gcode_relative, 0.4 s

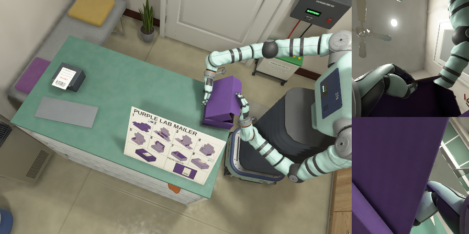R 577 -27 927, 15 31 -94, -7 95 30, 81, tips 13 -9 103, 18 89 104, 3 90 105. L 426 -9 1025, 64 -77 -1, -2 0 -100, 8, tips 20 -41 100, 18 -59 107, 4 -65 108. Base. Camera 714 607 2101, -1 -39 -92, -98 -17 8

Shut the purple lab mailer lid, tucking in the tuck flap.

T1 G91 G1 X-0.2 Y0.2 Z0.3
T1 M100 (thumb) 0.5 1.3 0.1
T2 G91 G1 X1.2 Y0.2 Z-12.7 A0.0 B7.1 C0.0 S19.4
T2 M100 (thumb) -8.1 25.5 6.2
T2 M100 (index) -0.6 -5.2 -1.9
T2 M100 (middle) 0.0 -1.4 -2.2
